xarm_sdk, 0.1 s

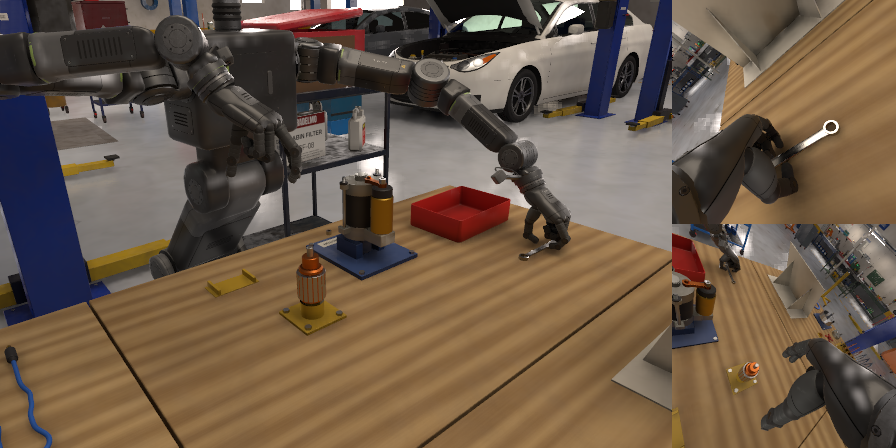R 404 -244 1081, 0 0 -100, 86 50 0, 93, tips 15 -7 124, 23 101 125, 6 101 126, -10 40 66, -21 39 60. L 649 370 803, 0 -1 -100, -99 11 0, 14, tips 18 -27 106, 18 -67 107, 6 -44 74, -10 -40 66, -21 -39 59. Base. Camera 1029 -723 1312, -64 66 -39, 73 69 -2
right.set_servo_cartesian([404.3, -243.7, 1080.7, -179.9, -0.2, 120.2])
right.set_gripper_position(827)
right.move_thumb(15.0, -7.2, 124.5)
right.move_index(23.4, 101.2, 125.2)
right.move_middle(6.0, 101.0, 125.6)
right.move_ring(-9.8, 40.4, 66.1)
right.move_little(-21.3, 39.1, 59.7)
left.set_servo_cartesian([649.3, 370.4, 803.2, 179.8, -0.4, -96.5])
left.set_gripper_position(120)
left.move_thumb(17.8, -26.8, 106.4)
left.move_index(17.5, -67.2, 107.5)
left.move_middle(6.4, -43.6, 73.9)
left.move_ring(-10.0, -40.5, 66.3)
left.move_little(-21.0, -38.8, 59.4)
base.move(0.0, 0.0, 0.0)

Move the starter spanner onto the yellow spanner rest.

right.set_servo_cartesian([404.0, -243.8, 1080.8, -179.9, -0.3, 120.2])
right.set_gripper_position(825)
right.move_thumb(15.0, -7.6, 123.8)
right.move_index(23.4, 101.4, 125.2)
right.move_middle(6.0, 100.6, 125.6)
right.move_ring(-10.1, 40.3, 66.6)
right.move_little(-21.0, 39.1, 60.2)
left.set_servo_cartesian([649.7, 370.1, 795.8, 179.9, -0.3, -96.5])
left.set_gripper_position(114)
left.move_thumb(17.8, -28.2, 106.4)
left.move_index(17.4, -66.4, 107.5)
left.move_middle(5.6, -43.6, 74.1)
left.move_ring(-10.1, -40.5, 66.7)
left.move_little(-20.9, -38.9, 59.2)
base.move(0.1, 0.0, 0.0)
